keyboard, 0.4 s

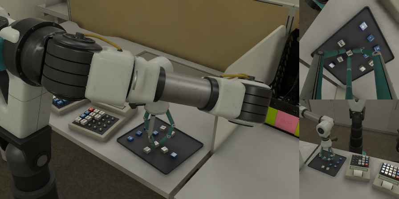R 32 800 944, 0 100 0, 36 0 93, 27, tips 0 -20 199, 17 10 199, -17 10 199. Camera 821, 1 55 84, 100 -1 0

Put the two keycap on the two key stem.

> f2 x22 thumb 0 4 -1 index -5 -2 -1 middle 4 -3 -1
